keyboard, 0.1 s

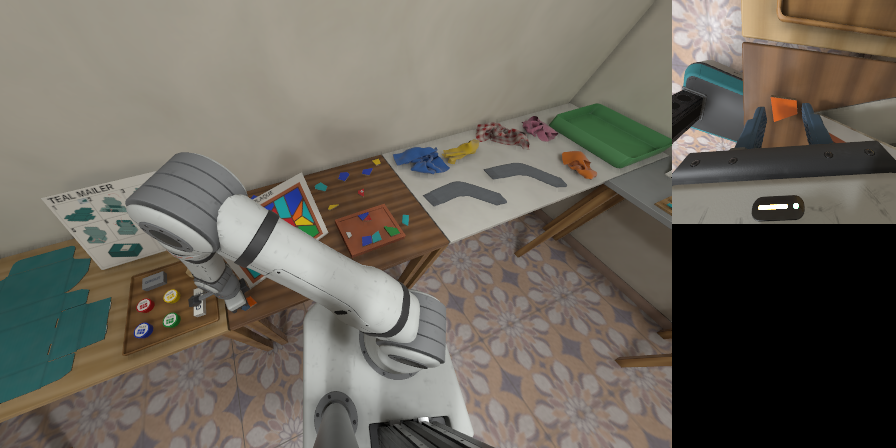R -314 772 213, -1 100 0, -56 0 83, 43. Base. Camera 820, 0 83 56, 100 0 0

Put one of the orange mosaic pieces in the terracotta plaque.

> f4
